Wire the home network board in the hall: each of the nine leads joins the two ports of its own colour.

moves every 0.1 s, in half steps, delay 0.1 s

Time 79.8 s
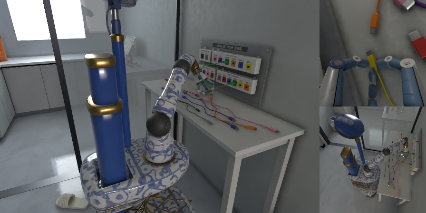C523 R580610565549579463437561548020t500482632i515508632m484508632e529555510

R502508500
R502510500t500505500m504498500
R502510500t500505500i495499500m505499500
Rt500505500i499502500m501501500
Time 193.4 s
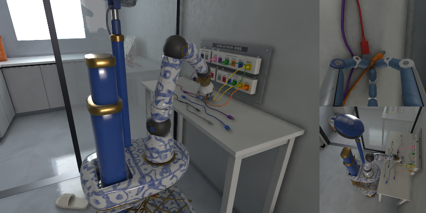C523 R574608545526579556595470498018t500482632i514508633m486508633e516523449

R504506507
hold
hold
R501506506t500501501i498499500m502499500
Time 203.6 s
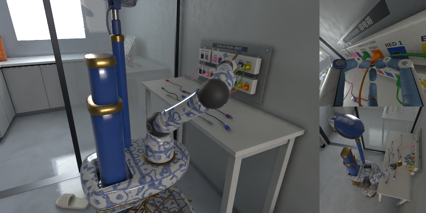C523 R599555533539509592538589475014t500485632i513508633m487508632e543552400

R484494463489498490500i499499500
R472494472473496476500t500501500
R464496478460492465500i497498499
R453500493450486459500
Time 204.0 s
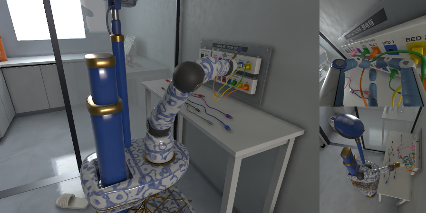C523 R595553524539514591546583468015t500485632i515508633m487507632e519537404

R457500501448482457500
R456500507448480455500
R457500511449476455500
R460498512450472457500
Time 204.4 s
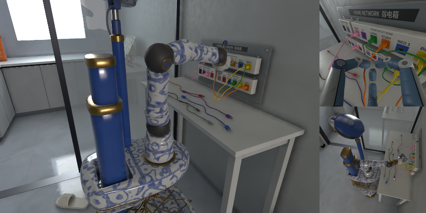C523 R586554524536535586572548450014t500486632i513507633m487507632e499527418

R461498516450470459500
R459498519451468461500
R459498519451466463500
R460500520452462465500
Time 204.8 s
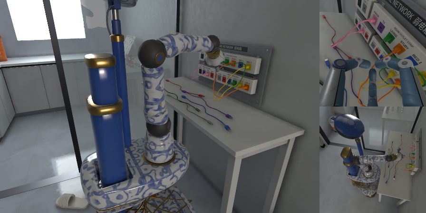C523 R577555527532555577591505459013t500486632i513507633m487507632e495525425

R460502520454460464500
R460502522454458464500
R458502523454458464500
R459506525454456464500
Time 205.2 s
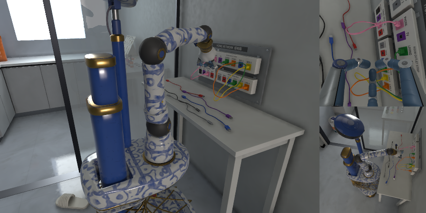C523 R568556530529571564595470491013t500486632i513507633m487507632e495523431

R459508525454454466500
R461510526455452468500
R461512526455452468500
R462514528455454468500
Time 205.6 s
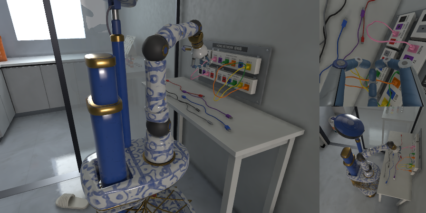C523 R559558535530583547580451535013t500486632i513507633m487507632e497522437

R461516533455454468500
R463522534453454470500
R467526533453456470500
R471530534452458473500
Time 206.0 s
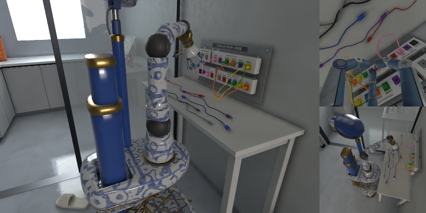C523 R551562541537588530548454575013t500486632i513507633m487507632e500521447

R473536534450458475500
R477542533449458478500
R483546529447460478500
R486550528446462483500
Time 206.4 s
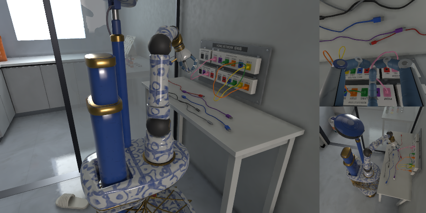C523 R546569548547587511514480597013t500486632i513507633m487507632e501522460

R490552525445464485500e497520579
R494554524442466490500
R496556524440470492500
R504558524442472498500
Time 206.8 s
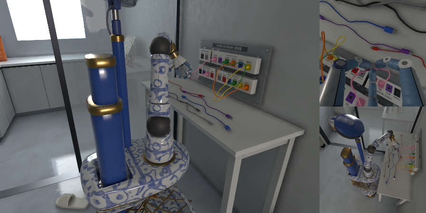C523 R543580552557582490486521597013t500486632i513507633m487507632e501526477

R508558525442474506500
R519556526442478517500
R530554530446480524500
R546542528460484529500
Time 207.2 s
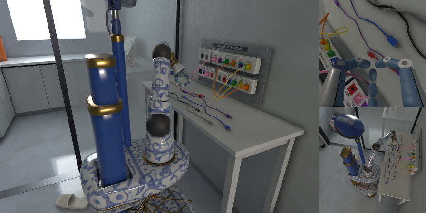C523 R545592557557575467467558574013t500486632i513507633m487507632e504537497

R554530526475490531500
R548516519488494526500
R534508512496498516500
R520500505501500506500
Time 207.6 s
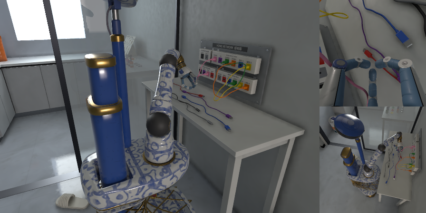C523 R555599562545577455448564557013t500486632i513507633m487507632e512550510

R509500504503500503500
Rm501500500
hold
hold
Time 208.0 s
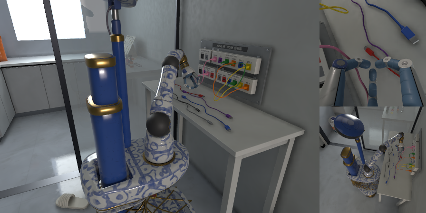C523 R557600563542579455446561558013t500486632i513507633m487507632e515551511

R506504492500498500500t500497500i502501500m498501500
R513512484m497501501
R518518475500498500500t500498500m497502501
R520524472500496500500
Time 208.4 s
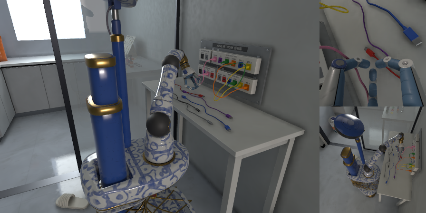C523 R559601562542579456445561557016t500484632i514508633m487508632e515550510

R516522475m499500500
R512520483500498500500
R510520489
R506520492500498500500
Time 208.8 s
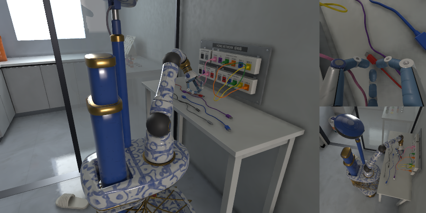C523 R562606557543579456444561556018t500483632i515508633m485509633e516546505

R505518495
R503512495
R503508497
hold
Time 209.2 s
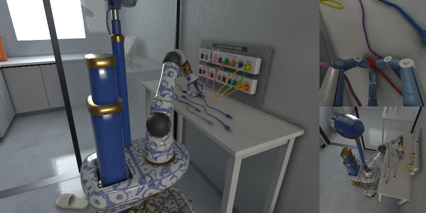C523 R563609556544579457444561555018t500483632i514508632m485508633e516545505

Ri501501501
hold
Ri501502502m501500500
hold
Rt500503500i499501502m503499500
R503506497t500505500i497499501m505498500
R503508497i496499501
R504508499t500504500i496499500m505498500
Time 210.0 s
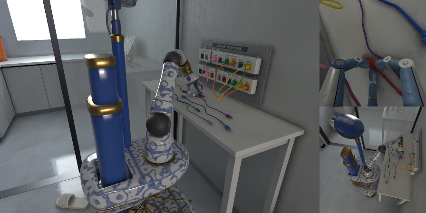C523 R563609555543579457444561556013t500486632i513507632m487507633e516545505

R504508499t500504500i496499501m505498500
Rt500502500i498501500m502499500
Rt500503498i495499498m505498497
R506506499t500504498i494499497m506497496
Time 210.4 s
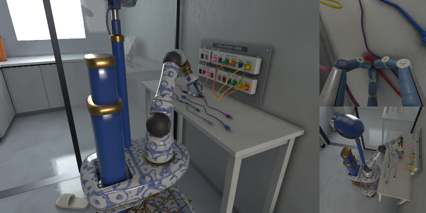C523 R563610555543579457444561556008t500488633i511504633m490505633e516545505

R504502499t500504498
R503494497i494499497
R501486498
R495476495t500503498i493498496m507497495
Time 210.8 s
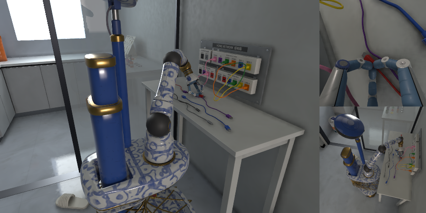C523 R564609555543579457444561555004t500491631i510504632m491504633e516545504

R486472493i493498496
R486476493t500503499i492497496m508497495
R491484496t500503499i492497495m508497494
R496490499t500503498i491496494m509496493
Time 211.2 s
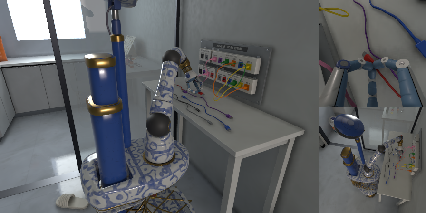C523 R561604554544579457444561556002t500493630i509504632m491504633e515543503

Rt500504498i490496493m510496493
Rm511495492
Rt500505497i489495492m512495491
R500500498
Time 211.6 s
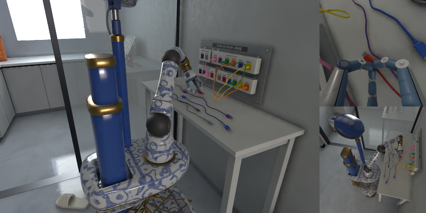C523 R561603554544579457444561556002t500493630i509504633m491504633e515543502

R495498495500492500500
R487496491498480499500
R476490485498464499500
R467484477496450499500
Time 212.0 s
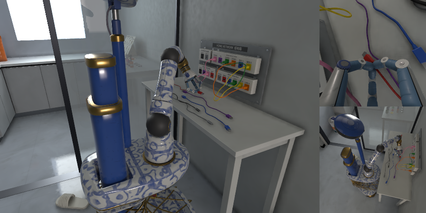C523 R559603553548578461439562549001t500494630i509504633m491504633e514540500

R467476467496442499500
R470470464496438501500
R489454455494436501500
R510440450492436502500
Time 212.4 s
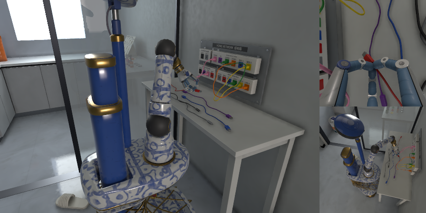C523 R553597547561577483424563517001t500494630i509504633m491504633e507529482

R532438457494438500500
R550446471495438495500
R577460493495442489500
R598474511496450484500
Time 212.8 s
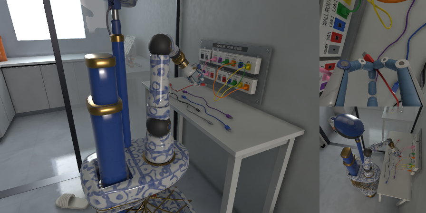C523 R562585540565576509427565479001t500494630i509504633m491504633e502522458

R599488525499464486500
R585494528501476489500
R562500524503488495500
R541500514503494497500
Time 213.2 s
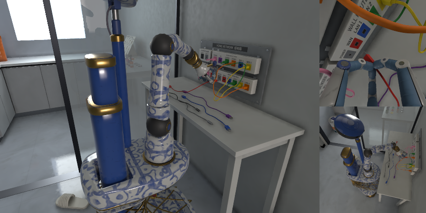C523 R581583545567570524440570462001t500494630i509504633m491504633e503522457

R521500509
R510498506
hold
hold
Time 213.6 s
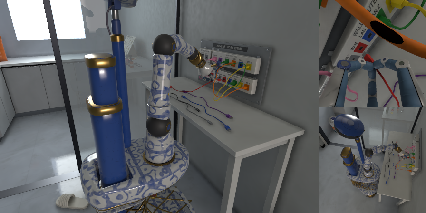C523 R585582547567570526441571462001t500494630i509504633m491504633e505522460

hold
R507502502
R516504504
R520504507498500500500
R520502507
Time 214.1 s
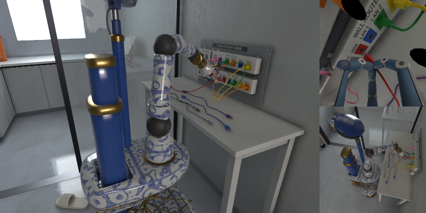C523 R587583547567570526441571462001t500494630i509504633m491504633e506523461

R518500508
R516500506
R512498505
R507500504
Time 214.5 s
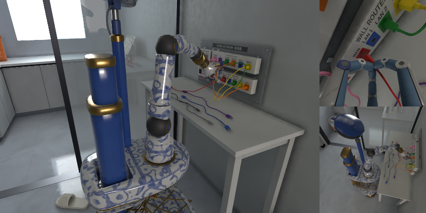C523 R591583549567570525441571461001t500494630i509504633m491504633e508523464

R505500503
hold
hold
hold
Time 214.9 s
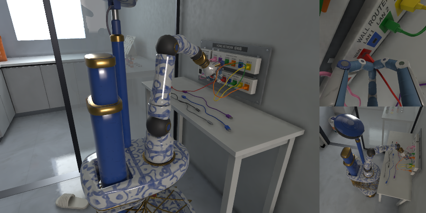C523 R591583549567570525441571461001t500494630i509504633m491504633e509523464

R509502502
R513502503
R514502505
R516502504
R518502506
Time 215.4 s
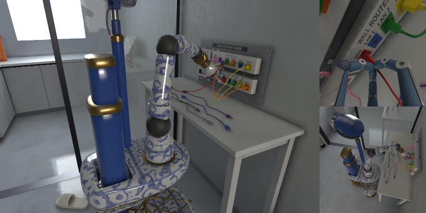C523 R592583550567570525441571461001t500495629i509505633m492505633e509524465

R520502505
R520504507
R520506507
R522506507
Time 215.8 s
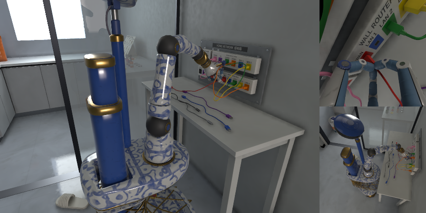C523 R593583550567570525441571461002t500495629i509507632m491506632e510524466

R524508506
R524508506
R522508505
R513506503
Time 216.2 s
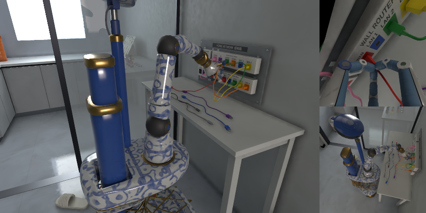C523 R594583550567570526441571461002t500497628i509508631m491508631e510524466

R506506500
R504504499
hold
R508504500
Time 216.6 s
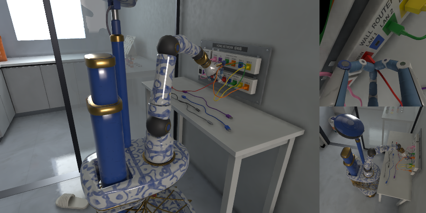C523 R593583550567570525441571461002t500495628i509507632m491506632e510524466

hold
Rt500503499m512492492
R506504499t500500501i492494494m508494494
R501504498t500495502i499498498m501498498
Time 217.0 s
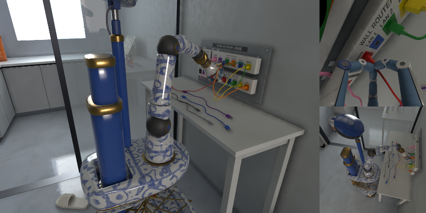C523 R593583550567570526441571461002t500495629i509506632m491506632e510524466

Rt500491503i503501500m496501500
R500502498t500491504i504502501m496503501
R486500493t500491504i504503502m496504501
R467496486t500492504
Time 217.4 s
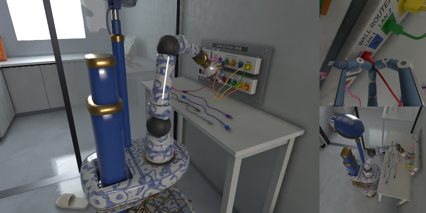C523 R593583550567570525441571461009t500488630i511506632m488506632e510524465

R435492473505502503500t500496502i501501500m499501500
R409492465512506507500t500501500
R390498466520512514500m500499500
R385506471526518522500
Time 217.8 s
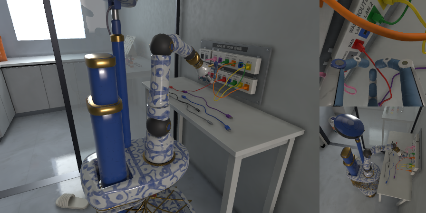C523 R578582544566570528438571468015t500484633i513507632m487508633e503522456

R392512482537528532500
R406518495543536541500t500501500
R422520509544540545500
R438518518543542547500
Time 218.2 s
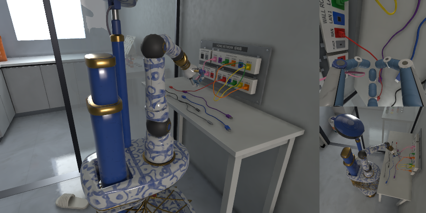C523 R556585541555575535419559502014t500485633i513508632m487507633e495522444

R453514524539544550500
R460514529537546550500
R465514534533548549500
R468512537531548550500
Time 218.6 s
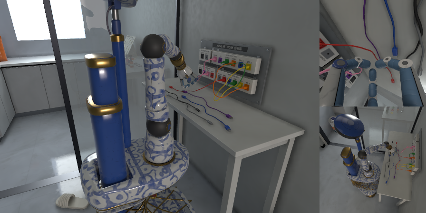C523 R545588547541581542412522543014t500486633i513508632m487507633e495522444

R470514543529548550500
R470514545527550551500
R470514551526550553500
R471514555524550554500
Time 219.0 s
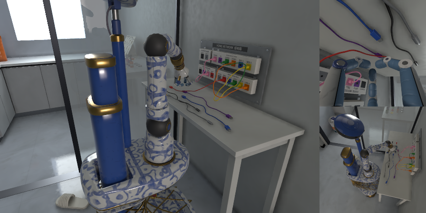C523 R538591556526585546434481573014t500486633i513508632m487507633e498521450

R470514561523548552500
R471516565521546552500
R475514564520548555500
R478512561516550556500
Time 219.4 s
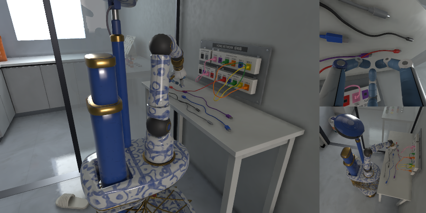C523 R531595570511584553478450584014t500486633i513508632m487507633e502522459

R479510555514550556500
R480510550510552557500
R483508546506554558500
R484506543504554557500
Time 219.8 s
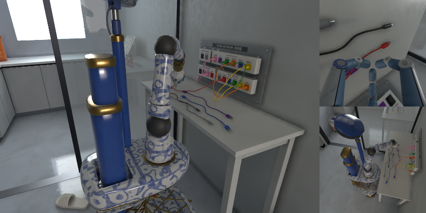C523 R527597581498582558533446578014t500486633i513508632m487507633e507524468

R486506536502550549500e503508530
R490504527500542541500
R492502518501530529500
R497502511501518518500
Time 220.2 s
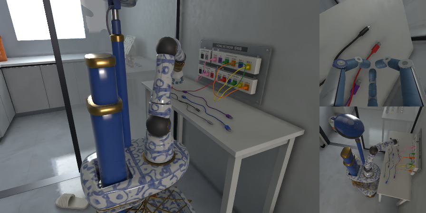C523 R524598589491580560572464559014t500486633i513508632m487507633e509526475

R497500505501510510500
R500500502
R500498500500500502500
hold
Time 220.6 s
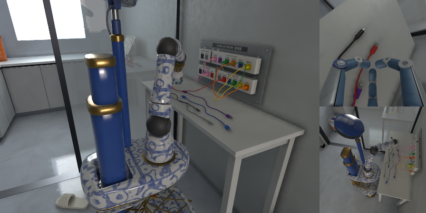C523 R523598590489579561578469554014t500486633i513508632m487507633e509526476

hold
hold
R496508509t500497500i502501500m498502500
R495516520500502500500
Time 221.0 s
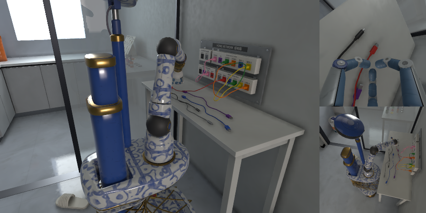C523 R523598590489579561578469554014t500486633i513508632m487507633e509526476

R491526531500504500500
R492530533
R493528529500502500500
R495522520
